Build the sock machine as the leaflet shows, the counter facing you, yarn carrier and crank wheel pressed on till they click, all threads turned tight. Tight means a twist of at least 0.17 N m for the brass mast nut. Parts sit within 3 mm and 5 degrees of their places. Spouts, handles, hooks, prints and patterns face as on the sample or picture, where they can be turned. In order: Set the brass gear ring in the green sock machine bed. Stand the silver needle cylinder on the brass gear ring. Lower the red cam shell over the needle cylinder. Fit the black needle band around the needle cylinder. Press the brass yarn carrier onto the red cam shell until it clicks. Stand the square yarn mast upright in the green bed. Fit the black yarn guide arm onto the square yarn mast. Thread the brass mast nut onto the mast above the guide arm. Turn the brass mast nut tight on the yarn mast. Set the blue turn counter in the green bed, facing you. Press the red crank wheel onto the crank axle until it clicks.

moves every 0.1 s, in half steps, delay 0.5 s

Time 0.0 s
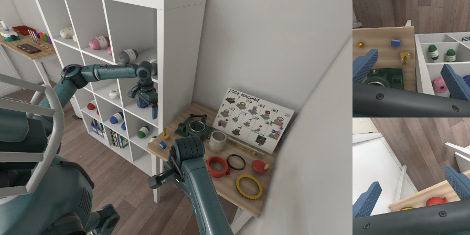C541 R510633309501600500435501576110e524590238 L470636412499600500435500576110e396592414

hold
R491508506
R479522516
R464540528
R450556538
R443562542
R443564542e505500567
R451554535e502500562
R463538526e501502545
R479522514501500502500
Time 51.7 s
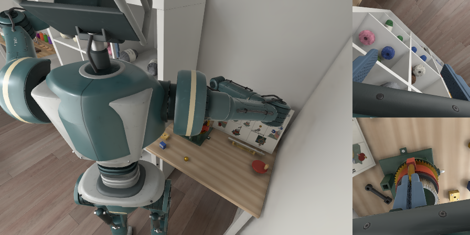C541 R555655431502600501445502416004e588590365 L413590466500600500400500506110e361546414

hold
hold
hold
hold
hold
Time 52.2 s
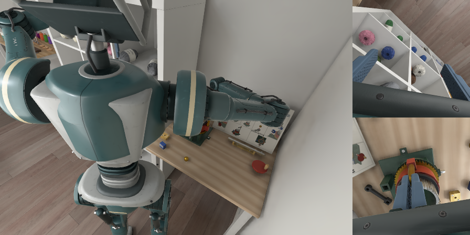C541 R555656431502600501445502416004e588590365 L413590466500600500400500506110e361546414

R499502498
R499500496
hold
hold
hold
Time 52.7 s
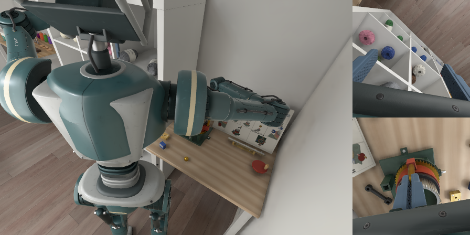C541 R555656431502600501445502416004e588590365 L414590466500600499400500506110e361546414

R500500500498500501510
R500500500498500501509
R500500500500500500500
hold
R500490500
R500470500
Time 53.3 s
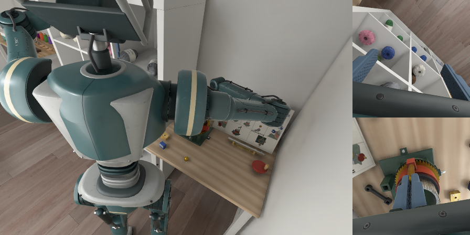C541 R555656431501600501445501417005e588590365 L414590466500600499400500506110e361546414

R500452500
R500444500
R514460498503500503500
R535492493507500513500
R560526484508500516519
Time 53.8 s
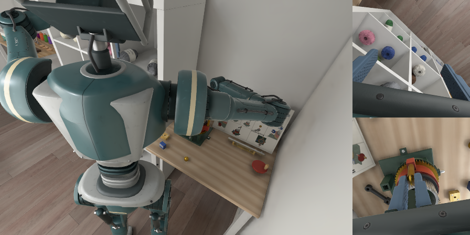C541 R555653431501600501445501417013e588589364 L414590466500600499400500506110e361546414

R578550482508500514500
R586564480507500513500
R588568479506500509500
R590568479506500509500
R587568477507500511500
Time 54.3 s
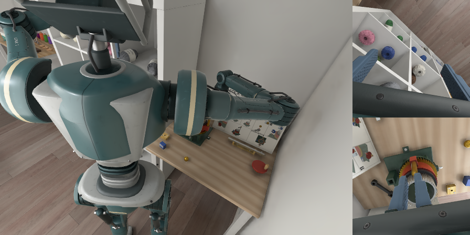C541 R562648429494600505445501417015e591582357 L414590466500600499400500506110e361546414

R587570477507500511500
R586570480509500510500
R584568480509500510500
R584566480509500510500
R572556483507498511500
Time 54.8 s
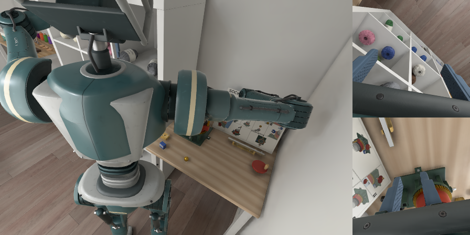C541 R586666423484598511445500416032e592579350 L414590466500600499400500506110e361546414

R552542486506498507500
R533526491503500503500
hold
hold
hold
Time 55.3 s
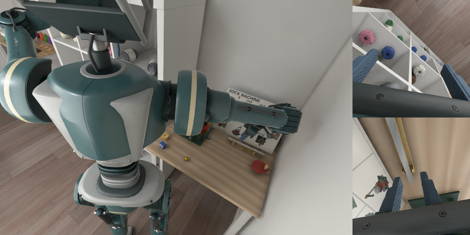C541 R608683417474595517445500416032e590591354 L414590466500600499400500506110e361546414

hold
R497514503
R493528506
R489536507e488518518
R489534507
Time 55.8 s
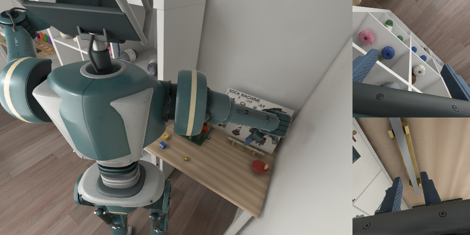C541 R612687416472594519445500416032e588595356 L414590466500600499400500506110e361546414

R491532506
R491528504
R495516503
R498506501
hold
